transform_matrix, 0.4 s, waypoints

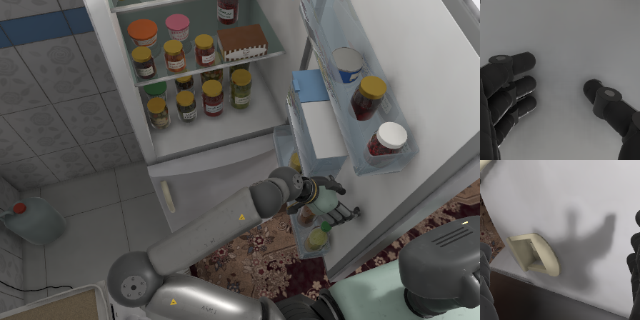R 406 -315 599, -5 78 -62, 44 57 69, 126, tips 0 -75 145, 23 74 147, 0 74 147, -23 74 147. L 318 -7 379, -14 -76 -64, 98 -17 -1, 44, tips 0 31 145, 23 -30 146, 0 -30 147, -23 -30 147. Camera 70 393 1205, 47 -19 -86, -32 -95 4
right matrix: -0.897 0.438 -0.054 0.406 0.234 0.574 0.785 -0.315 0.375 0.691 -0.618 0.599; gripper: 0.126; thumb: 0.000 -0.075 0.145; index: 0.023 0.074 0.147; middle: 0.000 0.074 0.147; ring: -0.023 0.074 0.147
left matrix: 0.106 0.985 -0.139 0.318 0.632 -0.174 -0.755 -0.007 -0.768 -0.007 -0.640 0.379; gripper: 0.044; thumb: 0.000 0.031 0.145; index: 0.023 -0.030 0.146; middle: 0.000 -0.030 0.147; ring: -0.023 -0.030 0.147

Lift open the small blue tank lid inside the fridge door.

right matrix: -0.897 0.438 -0.054 0.406 0.234 0.575 0.784 -0.316 0.375 0.691 -0.618 0.599
left matrix: 0.125 0.980 -0.158 0.310 0.633 -0.201 -0.747 -0.055 -0.764 -0.006 -0.646 0.381
